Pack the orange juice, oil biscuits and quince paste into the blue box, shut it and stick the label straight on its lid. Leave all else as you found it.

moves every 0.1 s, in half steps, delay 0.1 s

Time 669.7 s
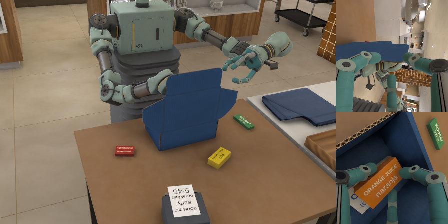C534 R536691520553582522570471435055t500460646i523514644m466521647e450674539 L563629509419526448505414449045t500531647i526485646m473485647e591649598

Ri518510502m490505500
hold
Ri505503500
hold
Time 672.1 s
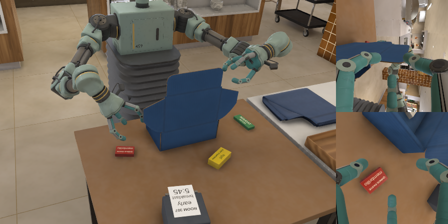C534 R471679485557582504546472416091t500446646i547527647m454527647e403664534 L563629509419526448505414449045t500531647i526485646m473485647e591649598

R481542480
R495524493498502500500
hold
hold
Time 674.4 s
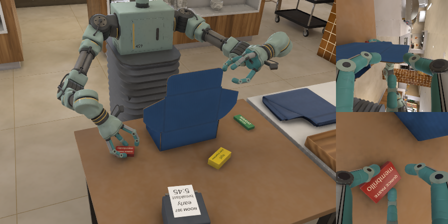C534 R471698481557582501543471414049t500469647i528516647m471518647e406675538 L563629509419526448505414449045t500531647i526485646m473485647e591649598

Rt500507497i494497497m509491496
Rt500510496i492495495m514489494
R498498502t500510497
Rt500512497i494496498m513488495
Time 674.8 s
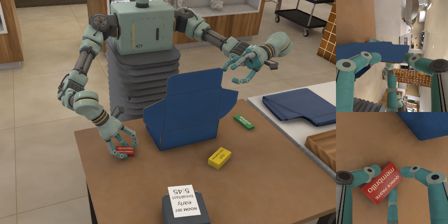C534 R471699481557582501543471414040t500470646i519511643m474518646e406675538 L563629509419526448505414449045t500531647i526485646m473485647e591649598

Rm511487496
Rm510486496
hold
hold
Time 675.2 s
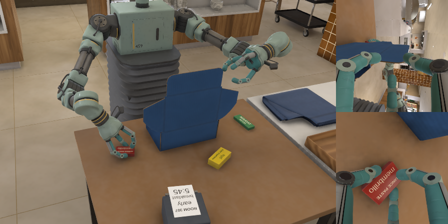C534 R471699481557582501543471414036t500471646i515508642m474519646e406675538 L563629509419526448505414449045t500531647i526485646m473485647e591649598

R505468505m510485495
R509438511e506474485
R523404525498496498500e507462479
R538390541498492496500
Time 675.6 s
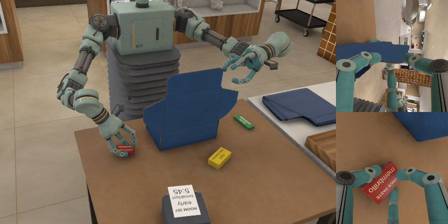C534 R472695481557582501543471414036t500471647i514508642m474519646e406674537 L563629509419526448505414449045t500531647i526485646m473485647e591649598

R556388557498488496500t500511496m510484495
R568396570498486496500
R581412580496486497500
R588430589496486497500e542480484
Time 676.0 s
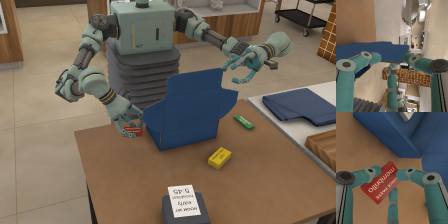C534 R480678489559581503547469417036t500470647i514508642m473518647e406666534 L563629509419526448505414449045t500531647i526485646m473485647e591649598

R599452592496486499500e557490487
R605472591496486501500e571500491
R614488584496486501500e586502493
R621500575498484502500e600504497
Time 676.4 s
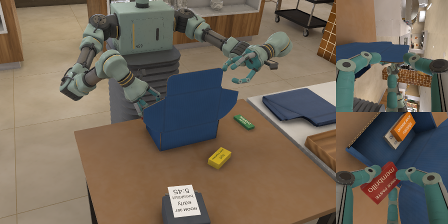C534 R498669505559581506554466423036t500470647i514508642m473518647e417663531 L563629509419526448505414449045t500531647i526485646m473485647e591649598

R627506562502482502500e615500499
R631512549504478503500e626498506
R630526538506476503500e631502515
R621542529506478503500
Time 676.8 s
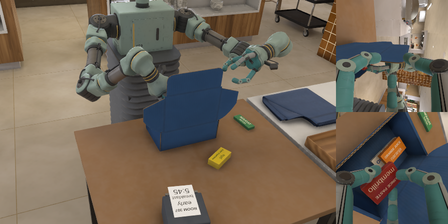C534 R516670515557581511561468427036t500470647i514508642m473518647e431663531 L563629509419526448505414449045t500531647i526485646m473485647e591649598

R591560520504484501500
R556572513502490500500
R523570507
R504558503500498500500
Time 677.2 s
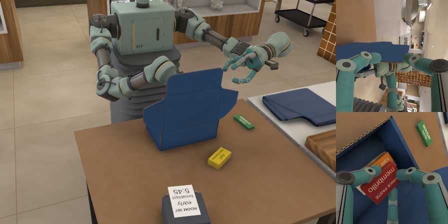C534 R534681519554582520569471434036t500470647i514508642m473518647e448668536 L563629509419526448505414449045t500531647i526485646m473485647e591649598

R498534502m510484495
hold
hold
hold
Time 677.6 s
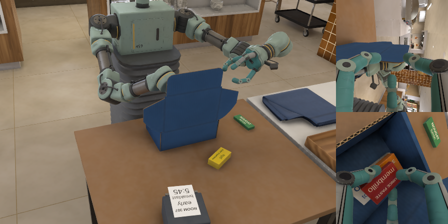C534 R535687519553582521570471434037t500470647i514508642m472517647e449671537 L563629509419526448505414449045t500531647i526485646m473485647e591649598

hold
hold
hold
R496498501
R494498499
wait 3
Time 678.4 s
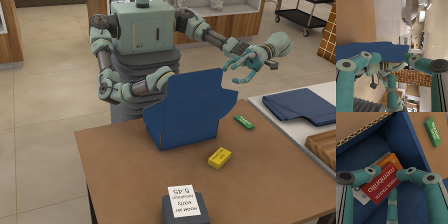C534 R534687519553582521570471434037t500470647i514508642m472517647e448671537 L563629509419526448505414449045t500531647i526485646m473485647e591649598

hold
Rt500506498m506493498 L486498500t500494500i496502501m505503500
R496494502t500501500m501500500 L476498499500498500500
R496472502t500499500i501501500m499501500e510486497 L465500496t500494500i496502500m505503500
R494446503t500497500i503502500m497501500 L463500495t500494500i495503500m505503500
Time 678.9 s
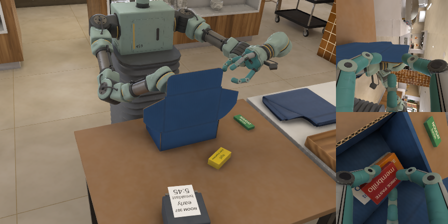C534 R534687519553582521570471434038t500469647i514508642m472519647e448670537 L561629508419526448506414449037t500526647i524487647m477487647e591650597

R480420503493492495500t500496500i504502501m497500500 L465500492t500494500i495503500m505503500
R458412503485486492500t500492499i512507502m493502499 L466502490t500494500i495502500m505503500
R434420503478476487500t500491500i516509504m493503500 L466502490t500494500i495503500m505503500
R420432502474472483500t500494500i515509503m496502500e435490482 L469500492t500494500i495503500m505503500
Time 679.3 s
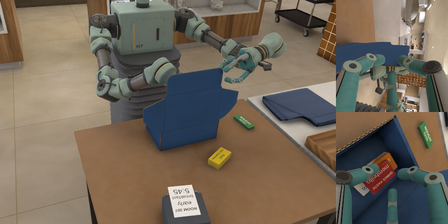C534 R531675519555582519572466439051t500463646i521512643m467520647e444664533 L556630507419526447506414449024t500519647i519489647m483490647e589652596

R411444497470468484500i511506502m498500500e432502489 L477500495t500494500i495503500m505503500
R408454494470466484500 Lt500494500i495503500m505503500
R408456488470464484500i503502501 Lt500494500i495503500m505503500
R407458482470464484500 L498496502t500494500i495503500m505503500
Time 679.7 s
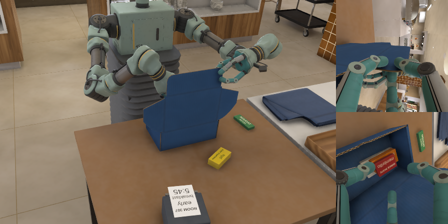C534 R516666518559579516577450460066t500459647i534520646m464521647e431664531 L553630505419526447506414449011t500511647i513493647m488493647e588653595

R408454472470464484500e439492496 Lt500494499i494503499m506503499
R406450462470464486500e447484495 Lt500495499i494503499m501501499
R408442447472462486500e456466490 L497498506491502495500i495503500
R413436435472462487500e464454487 L494500513481502490500i498501499m504503498
